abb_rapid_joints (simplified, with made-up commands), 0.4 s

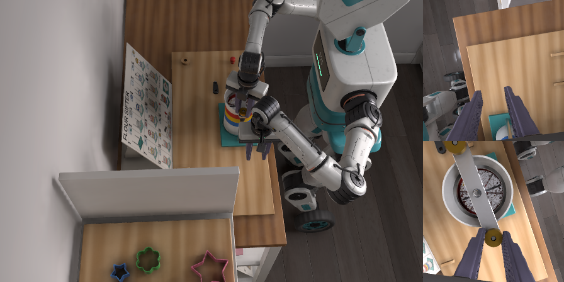R joints 113 -11 -91 64 -67 95 15, 415 125 225, 0 0 -100, -87 49 0, 28. L joints 125 63 -96 104 112 -110 -46, 395 323 270, -1 0 -100, 100 -1 -1, 38. Torso joints 327. Base. Camera 602 1019 1569, -5 -50 -86, -100 5 2
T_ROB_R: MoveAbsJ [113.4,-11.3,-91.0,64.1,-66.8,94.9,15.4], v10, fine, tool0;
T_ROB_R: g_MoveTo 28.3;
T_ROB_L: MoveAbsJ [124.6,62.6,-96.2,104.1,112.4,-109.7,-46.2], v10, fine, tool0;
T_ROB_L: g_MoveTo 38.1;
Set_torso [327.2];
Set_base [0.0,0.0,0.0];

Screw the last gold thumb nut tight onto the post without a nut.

T_ROB_R: MoveAbsJ [116.9,-11.4,-95.9,64.3,-61.4,91.7,62.9], v50, fine, tool0;
T_ROB_R: g_MoveTo 0.4;
T_ROB_L: MoveAbsJ [124.6,62.6,-96.2,104.1,112.5,-109.8,-46.2], v10, fine, tool0;
Set_base [-0.1,-0.1,0.0];
